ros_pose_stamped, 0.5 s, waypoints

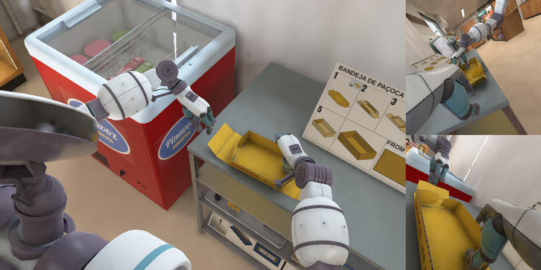R 794 -194 32, 34 25 -91, 70 58 42, 48, tips 20 10 143, 21 102 152, 9 55 93. L 763 105 37, -3 -29 -96, 7 95 -29, 9, tips 22 -37 153, 24 -79 154, 9 -54 92. Base. Camera 7 -383 1122, 52 34 -78, 50 -86 -4
right_pose: {position: {x: 0.7942, y: -0.1935, z: 0.0318}, orientation: {x: 0.419, y: 0.882, z: 0.192, w: 0.100}}
right_gripper: {position: 0.0480}
right_thumb: {thumb_x: 0.0197, thumb_y: 0.0098, thumb_z: 0.1433}
right_index: {index_x: 0.0209, index_y: 0.1020, index_z: 0.1517}
right_middle: {middle_x: 0.0085, middle_y: 0.0545, middle_z: 0.0933}
left_pose: {position: {x: 0.7628, y: 0.1046, z: 0.0365}, orientation: {x: -0.037, y: -0.989, z: 0.146, w: 0.007}}
left_gripper: {position: 0.0095}
left_thumb: {thumb_x: 0.0219, thumb_y: -0.0366, thumb_z: 0.1525}
left_index: {index_x: 0.0236, index_y: -0.0789, index_z: 0.1537}
left_middle: {middle_x: 0.0086, middle_y: -0.0541, middle_z: 0.0917}
base: {forward: 0.0000, left: 0.0000, turn_left: 0.000}

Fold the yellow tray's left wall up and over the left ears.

right_pose: {position: {x: 0.7928, y: -0.1914, z: 0.0193}, orientation: {x: 0.427, y: 0.877, z: 0.199, w: 0.098}}
right_gripper: {position: 0.0588}
right_thumb: {thumb_x: 0.0274, thumb_y: -0.0012, thumb_z: 0.1443}
right_index: {index_x: 0.0210, index_y: 0.1016, index_z: 0.1517}
right_middle: {middle_x: 0.0082, middle_y: 0.0545, middle_z: 0.0931}
left_pose: {position: {x: 0.7606, y: 0.0686, z: 0.0465}, orientation: {x: -0.037, y: -0.982, z: 0.187, w: 0.011}}
left_gripper: {position: 0.0154}
left_thumb: {thumb_x: 0.0209, thumb_y: -0.0328, thumb_z: 0.1533}
left_index: {index_x: 0.0227, index_y: -0.0832, index_z: 0.1546}
left_middle: {middle_x: 0.0088, middle_y: -0.0541, middle_z: 0.0931}
base: {forward: 0.0000, left: -0.0001, turn_left: -0.001}
